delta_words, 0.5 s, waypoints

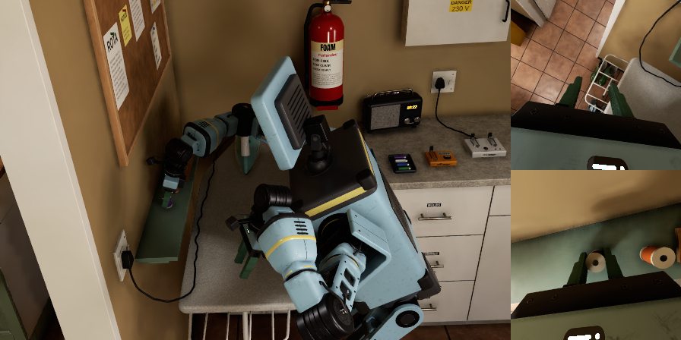R -375 1073 1570, -34 94 0, 1 0 100, 30. L -89 931 1052, -41 90 -10, -25 0 97, 50. Base. Camera 2095, -3 52 85, 100 6 0

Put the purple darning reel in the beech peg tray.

R right 4 up 35 away 2 close 30 L tipaway 0 B500500500
